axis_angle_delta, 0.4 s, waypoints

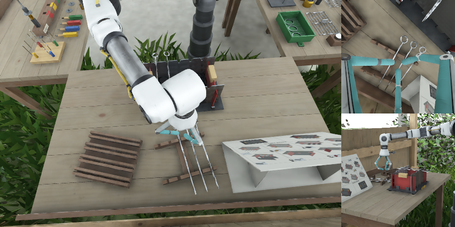R 598 -414 92, -1 1 -100, 17 99 0, 22, tips 0 -17 168, 15 9 168, -15 9 167. Base. Camera 789 -513 697, -43 14 -89, 39 92 -4

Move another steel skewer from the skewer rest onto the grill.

position: 5.2 -1.1 -2.3; rotation: -0.29 -0.35 0.89 1.3; gripper: 2.3; thumb: 0.0 0.0 0.0; index: 0.0 0.0 0.0; middle: 0.0 0.0 0.0
base: 0.0 0.0 0.0
